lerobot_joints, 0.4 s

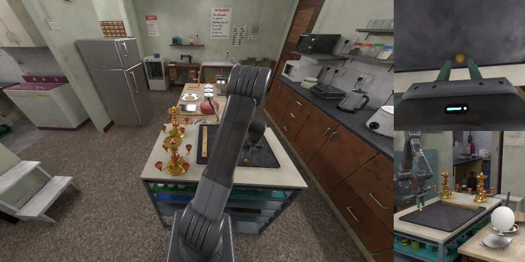R joints 25 43 89 0 49 154, 481 -265 53, 0 0 -100, 1 -100 0, 41. Torso joints 505. Base. Camera -82 5 679, 79 6 -61, 7 -100 0
{"j1.pos": 24.8, "j2.pos": 43.0, "j3.pos": 88.6, "j4.pos": 0.3, "j5.pos": 48.6, "j6.pos": 154.5, "grip.pos": 37, "t1.pos": 504.8, "forward.pos": 0.0, "left.pos": 0.0, "turn_left.pos": 0.0}

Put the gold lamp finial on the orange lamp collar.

{"j1.pos": 24.8, "j2.pos": 46.6, "j3.pos": 89.3, "j4.pos": 0.3, "j5.pos": 44.2, "j6.pos": 154.4, "grip.pos": 37, "t1.pos": 504.9, "forward.pos": 0.0, "left.pos": -0.1, "turn_left.pos": 0.0}
